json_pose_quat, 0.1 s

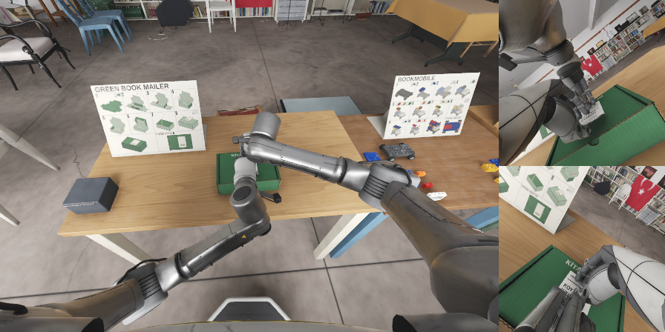R 654 8 91, -15 11 -98, 97 21 -12, 11, tips 16 37 134, 25 65 136, 6 63 135, -11 65 131. L 581 1 101, 51 4 -86, -86 -7 -51, 21, tips 15 -31 135, 25 -68 136, 6 -68 135, -12 -68 132. Base. Head 0 50. Camera 130 -1 678, 64 0 -77, -1 -100 0
{"right": {"position": [0.654, 0.008, 0.091], "rotation": [0.093, -0.630, -0.771, 0.005], "gripper": 0.011, "thumb": [0.016, 0.037, 0.134], "index": [0.025, 0.065, 0.136], "middle": [0.006, 0.063, 0.135], "ring": [-0.011, 0.065, 0.131]}, "left": {"position": [0.581, 0.001, 0.101], "rotation": [0.195, -0.711, 0.652, -0.179], "gripper": 0.021, "thumb": [0.015, -0.031, 0.135], "index": [0.025, -0.068, 0.136], "middle": [0.006, -0.068, 0.135], "ring": [-0.012, -0.068, 0.132]}, "base": [0.000, 0.000, 0.000], "head": [-0.008, 0.878]}

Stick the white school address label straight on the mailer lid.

{"right": {"position": [0.653, 0.008, 0.082], "rotation": [0.099, -0.628, -0.772, 0.007], "gripper": 0.017, "index": [0.024, 0.064, 0.135], "middle": [0.007, 0.076, 0.140], "ring": [-0.011, 0.069, 0.133]}, "left": {"position": [0.570, 0.000, 0.103], "rotation": [0.172, -0.717, 0.657, -0.158], "gripper": 0.020, "thumb": [0.015, -0.032, 0.135], "index": [0.025, -0.068, 0.135]}, "head": [-0.010, 0.877]}
